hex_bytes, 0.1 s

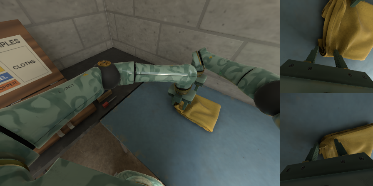R 301 444 403, 9 99 -9, 76 -13 -64, 50. L 210 442 298, 17 98 -1, 77 -14 -63, 50. Base. Camera 1300, 0 76 65, 100 0 0

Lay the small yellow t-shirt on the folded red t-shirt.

8037FC82A8008008008407F67FF82D800800800858800800800
